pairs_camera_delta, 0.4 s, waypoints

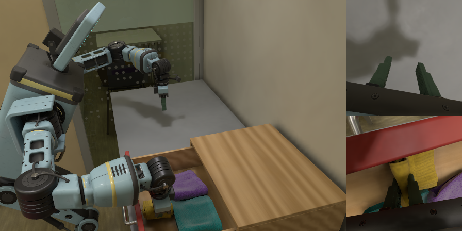R -48 309 939, -6 72 69, -24 -68 69, 13. L -48 -51 1482, 4 87 49, 10 49 -87, 46. Base. Camera 793, -5 -87 -50

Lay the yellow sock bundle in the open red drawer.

R: rotation rx=+0.4 ry=-0.1 rz=+0.2 grip=+52 | L: position x=+0 y=+0 z=+1 rotation rx=+0.2 ry=-0.3 rz=-0.4 | base forward=+0 left=+0 turn_left=+0.0
